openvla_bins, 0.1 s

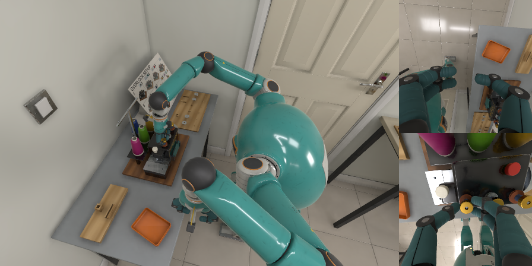R -170 33 940, -5 66 75, 27 -71 65, 20, tips 0 -18 146, 12 19 147, -12 18 147. L -13 241 594, -5 66 75, -97 -20 11, 30, tips 0 24 129, 12 -23 131, -12 -23 131. Base. Camera 918, 4 -66 -75

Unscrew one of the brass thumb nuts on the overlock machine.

128 128 128 131 104 103 6 128 125 128 128 127 128 128 132 128 128 128 128 128 128 128 60 128 128 128 128 128 128 128 128 128 128 128 128
